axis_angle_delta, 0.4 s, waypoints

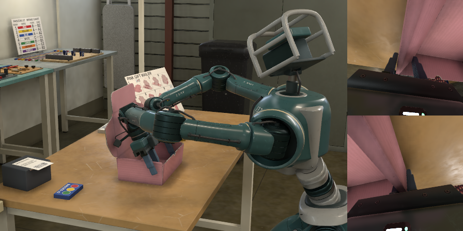R 459 -71 27, -39 -3 -92, 5 -100 2, 9. L 444 155 53, -42 -6 -90, 4 -100 5, 38. Base. Camera -152 1648 660, 33 -91 -25, -94 -34 1

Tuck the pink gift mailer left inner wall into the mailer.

right position: -0.3 -0.1 -0.9; rotation: -0.23 0.96 -0.16 3.0; gripper: 0.9
left position: 0.0 1.3 -1.4; rotation: 0.89 0.45 0.01 5.1; gripper: 1.5
base: 0.0 0.0 0.0
